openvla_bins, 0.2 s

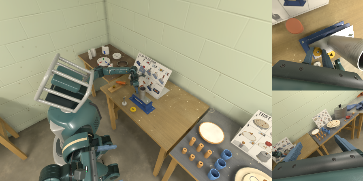R -74 270 540, 90 0 44, 26 80 -53, 110. L 8 7 1309, 15 82 55, 13 54 -84, 28. Base. Camera 1022, 2 -72 -70

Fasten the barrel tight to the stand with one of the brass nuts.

128 128 128 128 128 128 255 128 128 128 140 196 173 35 128 128 128
